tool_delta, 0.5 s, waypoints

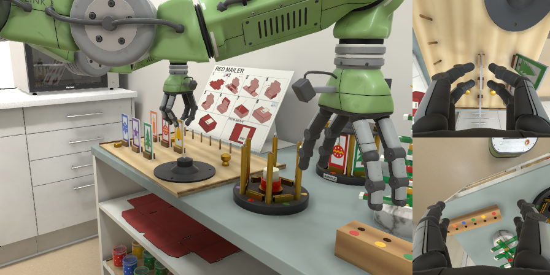R 195 177 472, 0 100 0, -33 0 94, 126, tips 18 -74 147, 18 74 147, -18 74 147, -18 -74 147. L -86 241 1136, 0 100 0, -81 0 -58, 24, tips 18 20 147, 18 -20 147, -18 -20 146, -18 20 146. Base. Camera 353, 0 25 97, 100 -1 0

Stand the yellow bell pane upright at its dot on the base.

R500500500 L501500501500500500486t500491500i500508500m500508501r500492501 B500500500
